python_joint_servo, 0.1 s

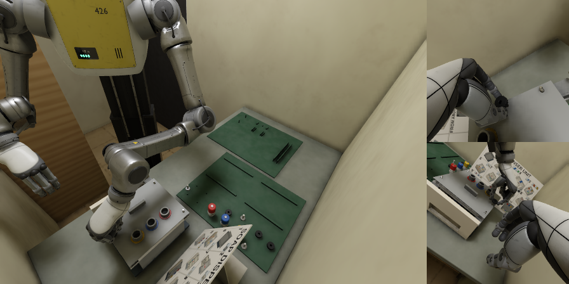R joints 2 24 -21 137 31 -83 -2, 466 -164 213, 6 6 -100, 73 68 9, 33, tips 15 26 135, 25 75 135, 6 76 135, -11 76 131. L joints 31 20 -43 98 31 -67 10, 620 25 144, -2 0 -100, -71 71 1, 9, tips 16 -34 134, 16 -70 136, 7 -49 67, -11 -46 60. Torso joints 927. Base. Camera 916 234 752, -72 18 -67, 19 98 6
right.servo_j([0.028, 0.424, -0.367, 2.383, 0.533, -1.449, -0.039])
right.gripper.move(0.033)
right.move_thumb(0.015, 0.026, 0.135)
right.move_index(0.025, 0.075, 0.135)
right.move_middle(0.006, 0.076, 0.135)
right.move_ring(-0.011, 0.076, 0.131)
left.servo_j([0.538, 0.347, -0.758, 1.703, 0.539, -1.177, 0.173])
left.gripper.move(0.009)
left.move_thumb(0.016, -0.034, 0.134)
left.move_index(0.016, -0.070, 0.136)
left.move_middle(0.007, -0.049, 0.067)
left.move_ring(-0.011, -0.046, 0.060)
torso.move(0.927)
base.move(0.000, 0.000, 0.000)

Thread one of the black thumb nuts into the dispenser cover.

right.move_middle(0.006, 0.075, 0.135)
left.servo_j([0.533, 0.343, -0.762, 1.692, 0.534, -1.164, 0.169])
left.gripper.move(0.000)
left.move_thumb(0.018, -0.051, 0.128)
left.move_index(0.019, -0.052, 0.130)
left.move_middle(0.007, -0.048, 0.068)
left.move_ring(-0.011, -0.046, 0.061)
